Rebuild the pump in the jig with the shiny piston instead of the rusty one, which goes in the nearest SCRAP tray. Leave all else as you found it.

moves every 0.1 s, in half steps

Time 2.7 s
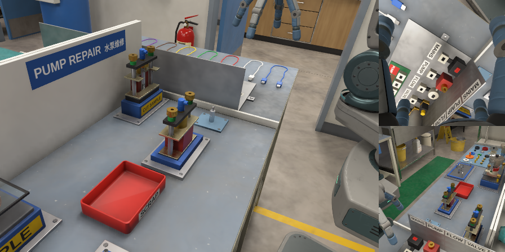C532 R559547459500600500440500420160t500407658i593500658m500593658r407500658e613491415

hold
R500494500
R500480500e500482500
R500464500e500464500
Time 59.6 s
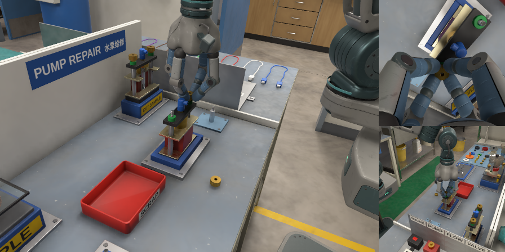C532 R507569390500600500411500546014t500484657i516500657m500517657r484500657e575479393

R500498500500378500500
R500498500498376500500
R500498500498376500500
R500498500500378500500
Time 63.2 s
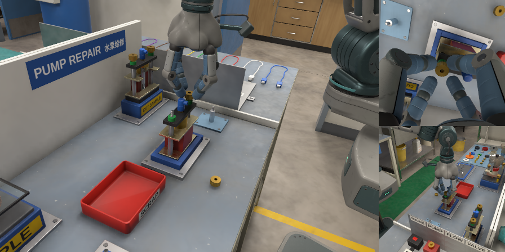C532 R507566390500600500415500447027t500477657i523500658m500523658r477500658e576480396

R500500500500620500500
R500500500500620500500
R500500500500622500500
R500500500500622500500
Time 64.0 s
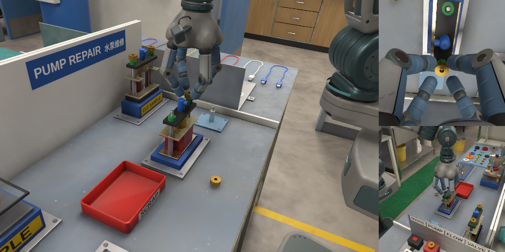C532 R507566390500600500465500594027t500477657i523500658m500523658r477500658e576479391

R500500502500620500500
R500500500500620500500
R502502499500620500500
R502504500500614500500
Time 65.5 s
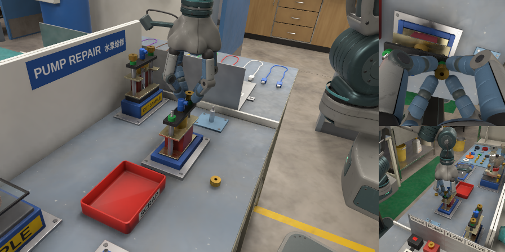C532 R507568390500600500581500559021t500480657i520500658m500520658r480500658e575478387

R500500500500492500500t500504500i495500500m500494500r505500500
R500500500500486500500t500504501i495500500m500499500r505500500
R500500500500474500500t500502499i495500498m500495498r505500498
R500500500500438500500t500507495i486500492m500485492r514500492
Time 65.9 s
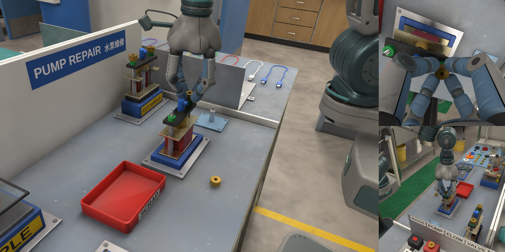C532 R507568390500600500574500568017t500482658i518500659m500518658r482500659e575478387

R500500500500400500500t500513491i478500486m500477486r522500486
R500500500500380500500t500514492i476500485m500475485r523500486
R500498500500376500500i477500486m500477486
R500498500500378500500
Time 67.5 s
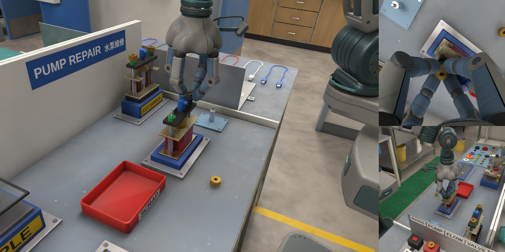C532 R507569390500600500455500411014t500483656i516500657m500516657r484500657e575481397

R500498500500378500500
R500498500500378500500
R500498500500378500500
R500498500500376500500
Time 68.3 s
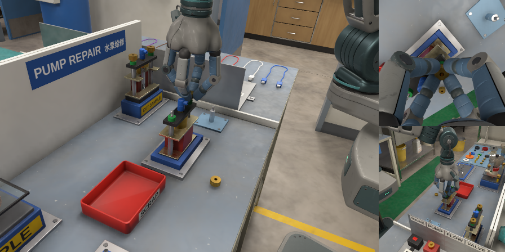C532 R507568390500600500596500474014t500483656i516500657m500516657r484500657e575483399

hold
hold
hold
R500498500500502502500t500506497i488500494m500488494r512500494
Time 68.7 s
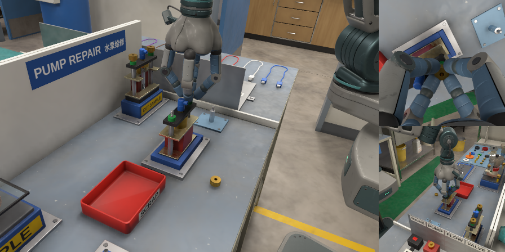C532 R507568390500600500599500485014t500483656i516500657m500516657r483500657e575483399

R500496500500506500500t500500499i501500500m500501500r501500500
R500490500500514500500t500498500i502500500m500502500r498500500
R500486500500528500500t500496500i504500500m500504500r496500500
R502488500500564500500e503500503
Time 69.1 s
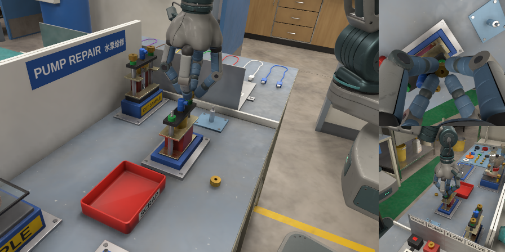C532 R507566390500600500595500469021t500480656i520500657m500520657r480500657e576482399

R500496500500600500500t500498501i503500500m500503500r496500500e501502502
R500500502500618500500t500499501i503500500m500503500
R500500500500620500500t500499501r498500500
R500500500500620500500t500498501
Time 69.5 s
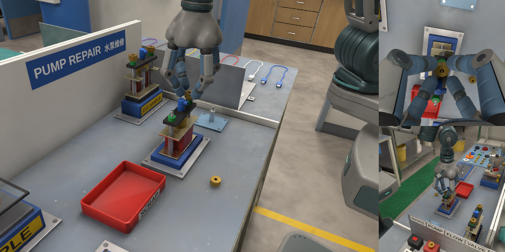C532 R507566390500600500540500408026t500478657i523500657m500523657r477500657e576482399

R500500500500620500500
R500500500500620500500t500499500
R500500500500620500500
R500500500500620500500
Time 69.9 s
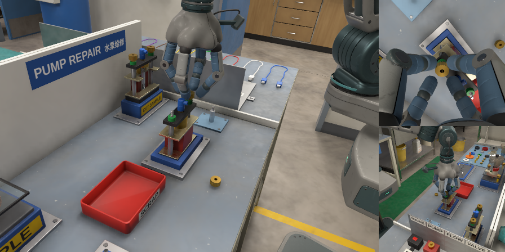C532 R507566390499600500455500411027t500477657i523500657m500523657r477500657e576481397

R500500500500620500500
R500500500500620498500
R500500500500622500500
R500500500500620500500
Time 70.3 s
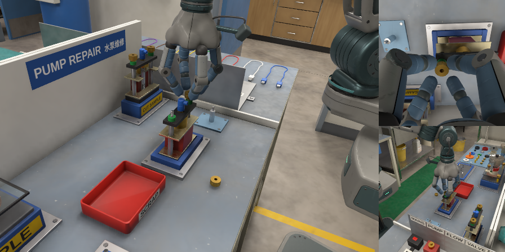C532 R507566390500600500402500478027t500477657i523500657m500523657r477500657e576480395

R502500500500620500500
R500500500500620500500
R500500500500620500500
R500498500500620500500e501498496
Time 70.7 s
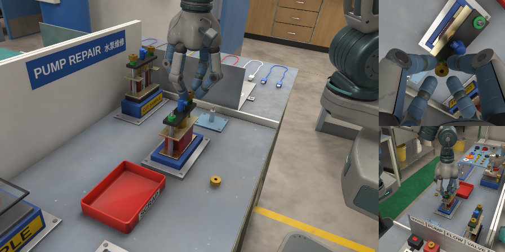C532 R507566390500600500421500561027t500477657i523500657m500523657r477500657e576479393

R500498500500620500500
R500500502500620500500
R500500500500620500500
R500500500502620500500
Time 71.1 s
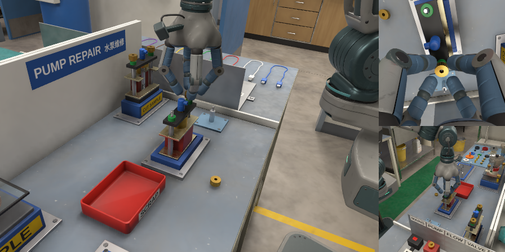C532 R507566390500600500497500600027t500477657i523500657m500523657r477500657e575479391

R502500500502620500500
R500502498500620500500
R500504500500614500500
R500508500500584500500
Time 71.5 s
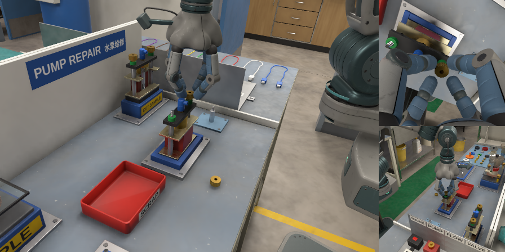C532 R507567390500600500572500569027t500477657i523500657m500523657r477500657e575478387

R500510500502546500500
R500508500502518500500
R500504500500506500500
hold
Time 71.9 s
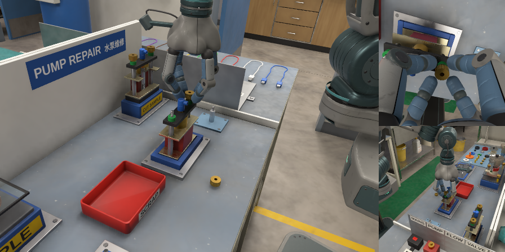C532 R507568390500600500581500558027t500477657i523500657m500523657r477500657e574478386

hold
R500498500500498500500t500505500i495500500m500495500r505500500
R500498500500496500500
R500500500500496500500t500505500i495500500m500495500r505500500
R500500500500494500500t500505500i495500500m500495500r505500500
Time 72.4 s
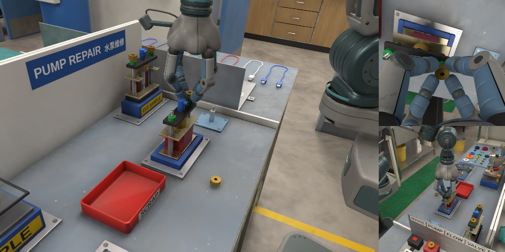C532 R507568390500600500580500560019t500481657i519500658m500519658r481500658e574478386

R502500500500486500500t500503500i495500500m500499500r503500500
R502500500500472500500t500505498i491500496m500491496r509500496
R500500502500436500500t500510494i483500490m500482490r517500490
R500500500500400500500t500515490i476500484m500476485r524500485
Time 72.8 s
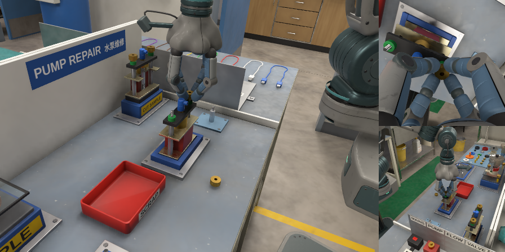C532 R507568390500600500563500578015t500483657i517500658m500517657r483500658e575478387

R500500500500382500500i477500486m500477486
R500498500500378500500t500514492i478500487m500478487
R500498500498378500500
R500498500498378500500
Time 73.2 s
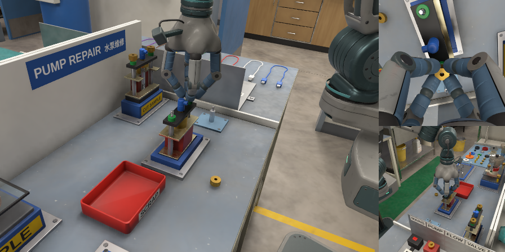C532 R507568390500600501480499598014t500484656i516500657m500517657r484500657e575479390

R500498500498376500500
R500498500500376500500
R500498500500378500500
R500498500500378500500
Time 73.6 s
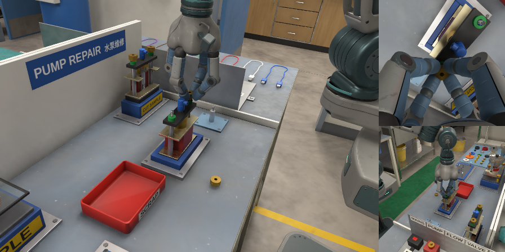C532 R507568390500600501411500546014t500484656i516500657m500517657r484500657e575479393

R500498502498378500500
R500498500498378500500
R500498500500378500500
R500498500500376500500
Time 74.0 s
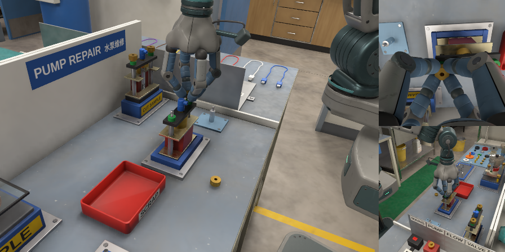C532 R507568390500600500409500459014t500484656i516500657m500516657r484500657e575480395

R500498500500376500500
R500498500500378500500
R500498500500378500500
R500498500500378500500
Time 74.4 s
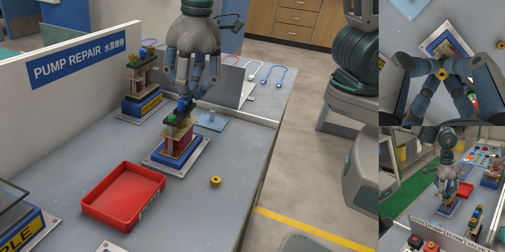C532 R507568390500600500475500403014t500484656i516500657m500517657r484500657e575481397

R500498500500378500500
R500498500500376500500
R500498500500376500500
R500498500500378500500
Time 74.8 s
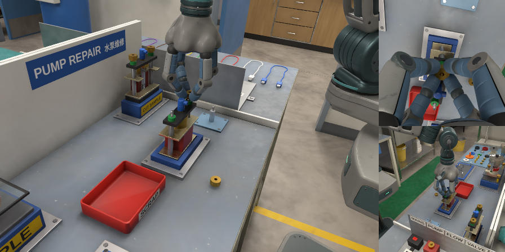C532 R507568390500600500561500421014t500484656i516500657m500517657r484500657e575482398

R500498500500378500500t500513493i478500486
R500498500500386502500
R500498500500426502500
hold
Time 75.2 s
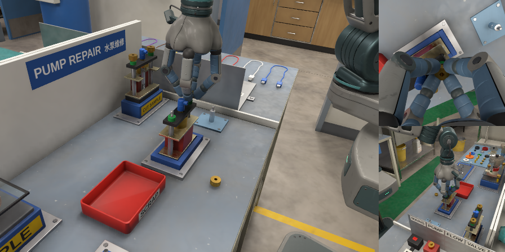C532 R507568390500600500599500484014t500484656i516500657m500517657r484500657e576483399

hold
hold
R500498500500502500500t500507497i488500494m500489494r512500494
R500496500500506500500t500501500i501500500m500501500r501500500
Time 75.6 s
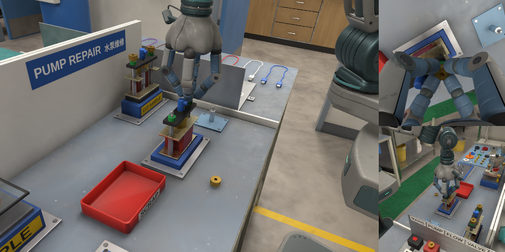C532 R507568390500600500599500485015t500483656i517500657m500517657r483500657e576483399

R500492500500514500500t500498500i502500500m500502500r498500500
R500486500500528500500t500496500i504500500m500504500r496500500
R502488500502564500500r497500499
R502496500502600500500r496500500e502500500
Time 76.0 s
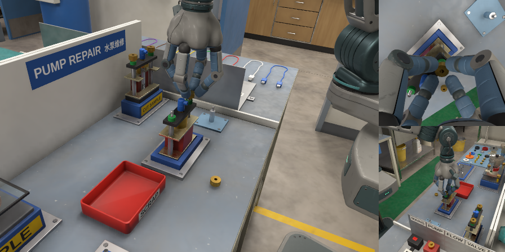C532 R507566390500600500588501452022t500479657i521500657m500521657r480500657e576482399

R500502500500618500500t500498500i502500500m500502500
R500502502500620500500i502500500m500502500
R500500500500620500500t500498501r499500500
R500500498500620500500
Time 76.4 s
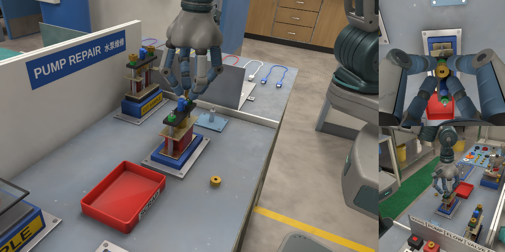C532 R507566390500600500519500402027t500477657i523500657m500523657r477500657e576482398

R500500500500620500500
R500500500500620500500
R500500500500620500500
R500498500500620500500
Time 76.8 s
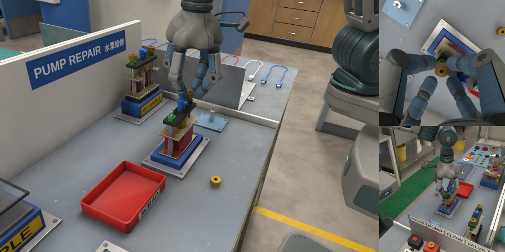C532 R507566390500600500437500423027t500477658i523500657m500523657r477500657e576481397

R500500500500620500500
R500500500500620500500
R500500500500620500500
R502500500500620500500
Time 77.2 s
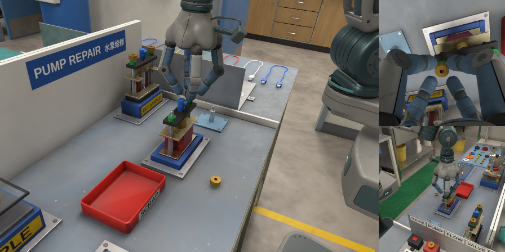C532 R507566390500600500400500500027t500477658i523500657m500523657r477500657e576480395

R500500500500620500500
R500500500500620500500
R500500500500620500500
R500498500500620500500e501498494
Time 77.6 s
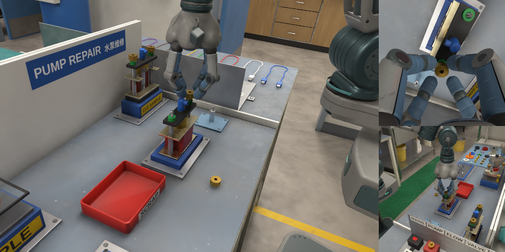C532 R507566390500600500436500577027t500477658i523500657m500523657r477500657e575479392

R500498500500620500500
R500500502500622500500
R500500500502622500500
R500500500502620500500
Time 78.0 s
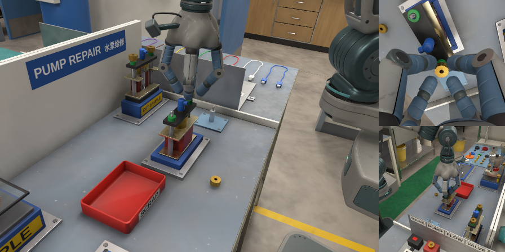C532 R507566390500600500519500598027t500477658i523500657m500523657r477500657e575479390

R502502500500620500500
R502504500500614500500
R500506500500582500500
R500508498502546500500
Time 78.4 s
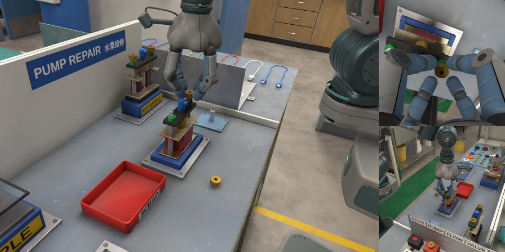C532 R507567390500600500578500563027t500477658i523500657m500523657r477500657e575478387

R500506500502518500500
hold
R500500500500500500500
hold
R500500500
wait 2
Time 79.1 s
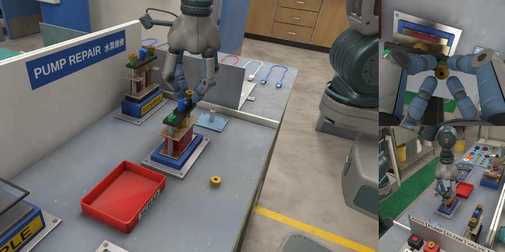C532 R507568390500600500581500559027t500477658i523500657m500523657r477500657e575478386

hold
R500502500
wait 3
Rt500505500i496500500m500496500r505500500
R500498500500498500500
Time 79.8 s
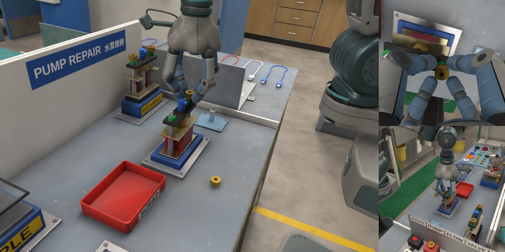C532 R507568390500600500581500559025t500478658i522500657m500523657r478500657e575478386

R500498500500496500500t500506500i496500500m500496500r505500500
R500500502500494500500t500506500i496500500m500496500r505500500
R501500502500486500500t500501500i496500500m500495500r503500500
R501500502500472500500t500502499i499500500m500499500r502500499
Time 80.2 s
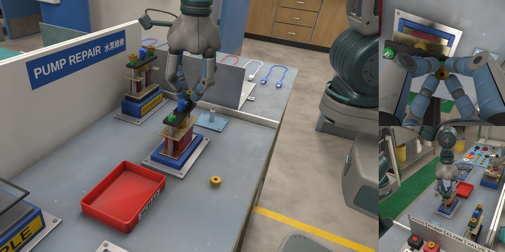C532 R507568390500600501577500564017t500482659i518500658m500519658r482500658e575478386

R501502502498436500500t500508495i491500495m500491495r511500494
R500502500498400500500t500515492i483500490m500483490r520500489
R500500500500382500500t500518490i478500486m500477486r525500485
R500498500500378500500t500517491i479500488m500478487r524500486
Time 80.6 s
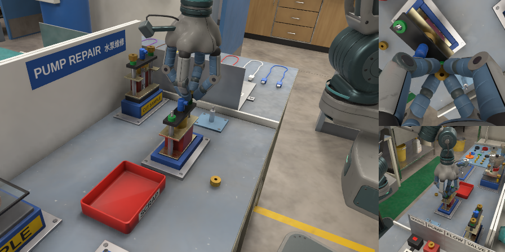C532 R507568390500600500524500597014t500484657i516500656m500517657r483500657e575479389

R500498502500378500500
R500498502500378500500e503504521
R500498502500378500500
R500498502498378500500
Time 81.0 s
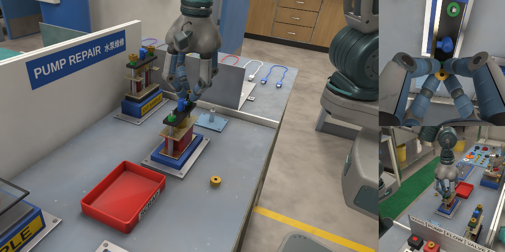C532 R507568390500600501440500580014t500484657i516500656m500517657r483500657e575479393

R500498502498378500500
R500498502500376500500
R500498502500376500500
R500498500500378500500
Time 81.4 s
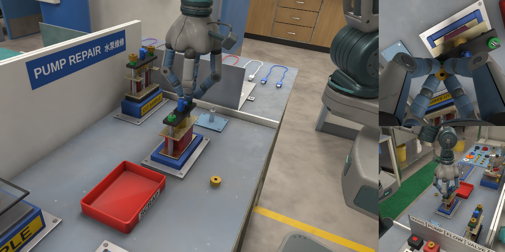C532 R507568390500600500400500502014t500484657i516500656m500517657r484500657e575480395

R500498500498378500500
R500498500500378500500
R500498502500378500500
R500498500500376500500
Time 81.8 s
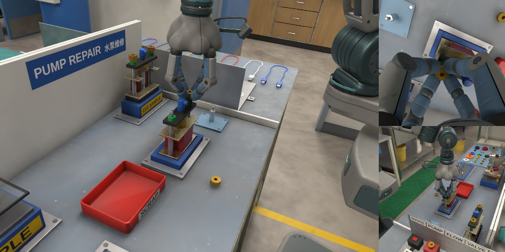C532 R507568390500600500436500424014t500484657i516500656m500517657r484500657e575481397

R500498500500376500500
R500498500500378500500
R500498500500378500500
R500500500500378500500
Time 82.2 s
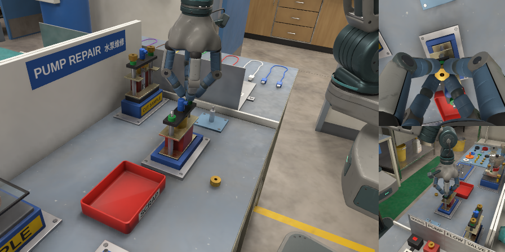C532 R507568390500600500520500402013t500484657i516500656m500517657r483500657e575482398

R500500500500378500500
R500498500500376500500
R500496500500376500500
R502496500500386500500
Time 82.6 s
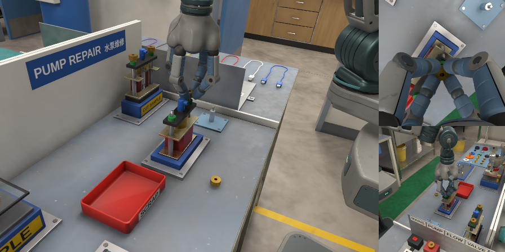C532 R507568390500600500589500455013t500484657i516500656m500517657r483500657e576482399

R502498500500428500500
R500500500500472500500t500515492i479499488m499478487r524499486
R500500500
Rt500511495i486499493m499485492r517499491
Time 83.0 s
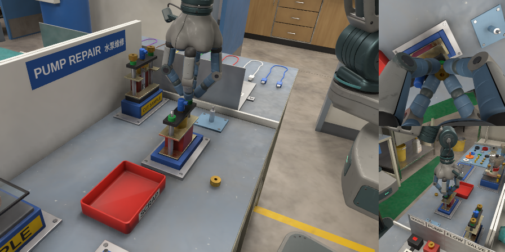C532 R507567390500600500599500486014t500484657i516500656m500517657r483500657e576483399

R500496500i486499493m499485492r517499491
R500486500500502500500i486499493m499485492r517499491
R503476497500510500500i486499493m499485492r517499491
R521478481500536500500i486499493m499485492r517499491
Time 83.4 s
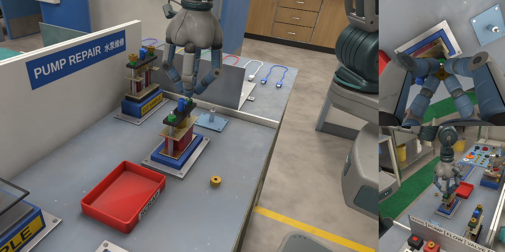C532 R507565390500600500599500483014t500484657i517500657m500517657r483500657e577482399

R541488461500566500500i486499493m499485492r517499491
R555496444500592500500t500512494i484499491m499484491r518499490
R561504439500608500500t500514493i482499490m499481489r520499488
R558524440500614500500t500515492i480499488m499479488r523499487
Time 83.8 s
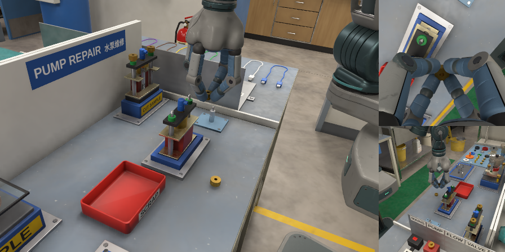C532 R518564380499600500571501429014t500484657i517500656m500517657r483500657e585478397

R552544447498616500500t500516492i479499488m499478487r524499486
R539564460498616500500i479499488m499478487r524499486e502502492
R527576474499616498500i479499488m499478487r524499486
R518582484499616498500i479499488m499478487r524499486
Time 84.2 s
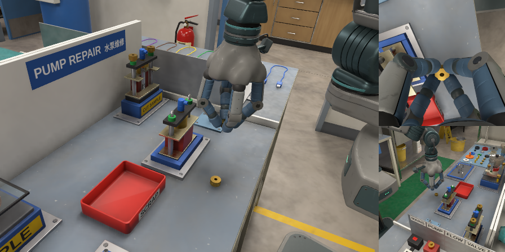C532 R526576371500600500494500400014t500484657i516500656m500517657r484500657e586478394

R511580488500616500500i479498488m499478487r524498486
R508572494500616500500i479498488m499478487r524498486
R504562499500612500500i479498488m499478487r524498486
R502552499500592502500i479498488m499478487r524498486
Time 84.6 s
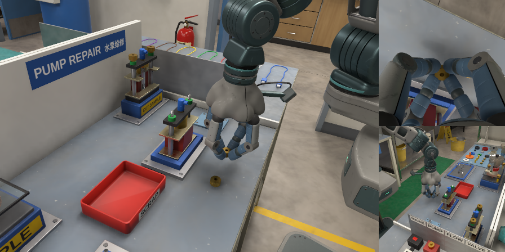C532 R528592369500600500422501438014t500484657i516500656m500517657r484500657e579480390

R500542500500566502500i479498488m499478487r524498486
R500530500500534500500i479498488m499478487r524498486
R500520502500512500500i479498488m499478487r524498486
Rt500513493i483498490m499482489r520498488
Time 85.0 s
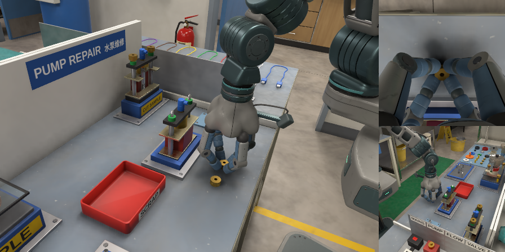C532 R528599369500600500406500465013t500484657i516500656m500517657r484500657e574482388

R502502500t500511495i486498493m499485492r517498491
Ri486498493m499485492r517498491
R500500500i486498493m499485492r517498491
Rt500509496i488498494m499488494r514498493
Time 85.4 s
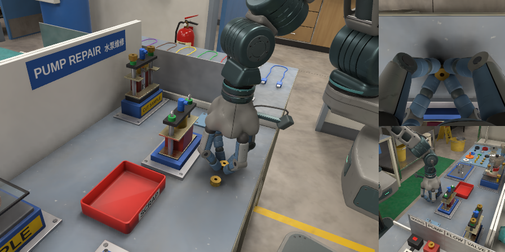C532 R528599369500600500406500465014t500484658i517500657m500517657r483500657e574482388

Rt500503499i496499498m500496498r505499498
Rt500499500i501500500m500501500r499500500
Rt500497500i503500500m500503500r497500500
Rt500495500i505500500m500505500r495500500
